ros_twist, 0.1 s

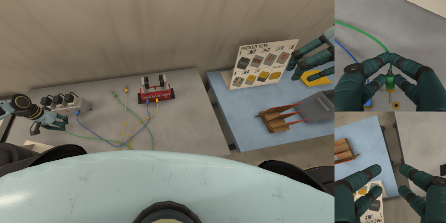R 380 -359 1270, 0 0 -100, 0 100 0, 24, tips 19 -20 131, 19 20 131, -19 20 131, -19 -20 131. L 264 587 922, -6 -3 -100, -23 97 -1, 0, tips 19 3 130, 19 -6 132, -19 -12 131, -19 12 130. Base. Camera 112 6 1508, 43 3 -90, 7 -100 0

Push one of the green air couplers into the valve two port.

right_twist: {linear: {x: 0.000, y: 0.000, z: 0.000}, angular: {x: 0.00, y: 0.00, z: 0.00}}
right_gripper: {position: 0.024}
right_thumb: {thumb_x: 0.000, thumb_y: 0.000, thumb_z: 0.000}
right_index: {index_x: 0.000, index_y: 0.000, index_z: 0.000}
right_middle: {middle_x: 0.000, middle_y: 0.000, middle_z: 0.000}
right_ring: {ring_x: 0.000, ring_y: 0.000, ring_z: 0.000}
left_twist: {linear: {x: 0.046, y: 0.020, z: -0.052}, angular: {x: 0.00, y: 0.00, z: 0.00}}
left_gripper: {position: 0.000}
left_thumb: {thumb_x: 0.000, thumb_y: 0.000, thumb_z: 0.000}
left_index: {index_x: 0.000, index_y: 0.000, index_z: 0.000}
left_middle: {middle_x: 0.000, middle_y: 0.000, middle_z: 0.000}
left_ring: {ring_x: 0.000, ring_y: 0.000, ring_z: 0.000}
cmd_vel: {linear: {x: 0.000, y: 0.000}, angular: {z: 0.00}}
